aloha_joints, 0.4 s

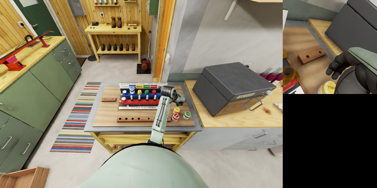R joints 12 20 108 -25 -99 35, 618 -191 994, -1 0 -100, 54 -84 -1, 57, tips 19 18 148, 30 94 150, 8 94 150, -13 48 80. Torso joints 703. Base. Head 7 49. Camera 107 9 1680, 65 8 -75, 12 -99 0
[0.213, 0.344, 1.878, -0.444, -1.724, 0.604, 0.49, 0.019, 0.018, 0.148, 0.030, 0.094, 0.150, 0.008, 0.094, 0.150, -0.013, 0.048, 0.080, 0.703, 0.000, 0.000, 0.000, 0.123, 0.855]

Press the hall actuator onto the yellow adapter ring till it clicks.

[0.294, 0.313, 1.845, -0.412, -1.641, 0.583, 0.50, 0.020, 0.017, 0.148, 0.031, 0.095, 0.150, 0.008, 0.094, 0.150, -0.013, 0.048, 0.080, 0.703, 0.000, 0.000, 0.000, 0.121, 0.855]
